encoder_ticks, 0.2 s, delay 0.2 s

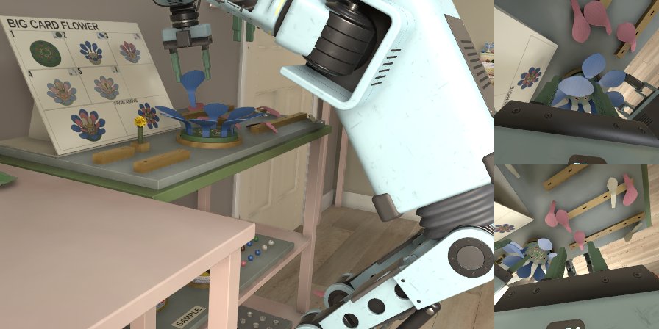R joints 155 39 -100 100 117 -96 73, 485 -187 1061, 0 0 -100, -22 -97 0, 40. L joints 146 12 -109 82 -54 77 -9, 517 4 963, -12 -14 -98, -93 -33 16, 62. Torso joints 343. Base. Camera -219 1121 1085, 44 -86 -25, -88 -47 5
3808,2489,906,3185,3377,951,2882,40,3705,2186,809,2976,1429,2929,1951,62,343,0,0,2048

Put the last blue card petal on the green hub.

3807,2489,906,3186,3377,952,2882,40,3718,2154,766,2945,1442,2938,2123,59,343,0,0,2048
